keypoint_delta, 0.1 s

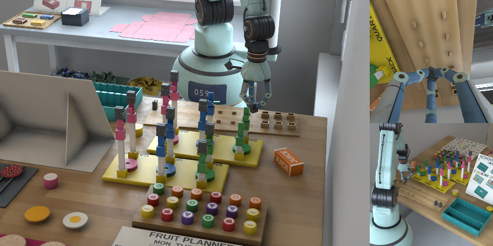R 230 780 1639, 0 100 0, 80 0 60, 13, tips 0 -13 145, 12 7 146, -14 8 146. Base. Camera 862, 1 46 89, 100 -1 0

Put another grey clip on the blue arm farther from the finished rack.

R470466478507500511491500489t500508496i489494494m511494494 B500500500
